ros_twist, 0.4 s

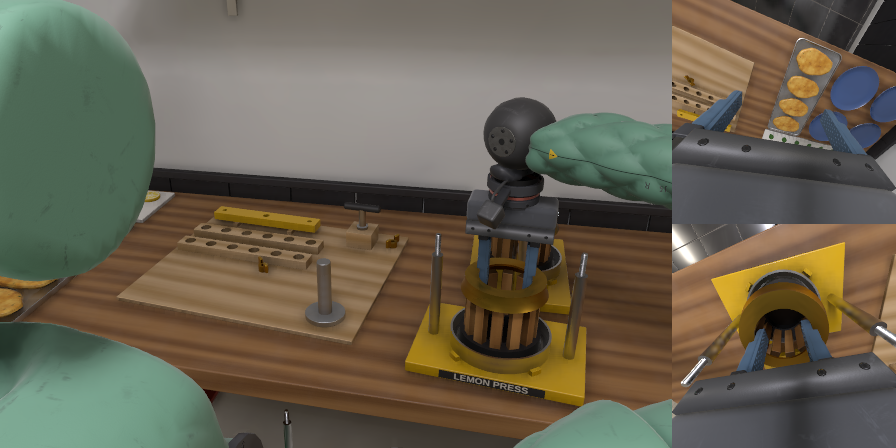R 631 -355 125, 0 0 -100, 20 98 0, 47. L 697 376 317, 0 0 -100, 0 100 0, 110. Camera -158 -247 582, 89 14 -43, 15 -99 -2

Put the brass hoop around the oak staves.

right_twist: {linear: {x: -0.001, y: 0.002, z: -0.023}, angular: {x: 0.00, y: 0.00, z: 0.00}}
right_gripper: {position: 0.050}
left_twist: {linear: {x: 0.000, y: 0.001, z: 0.000}, angular: {x: 0.00, y: 0.00, z: 0.00}}
left_gripper: {position: 0.110}
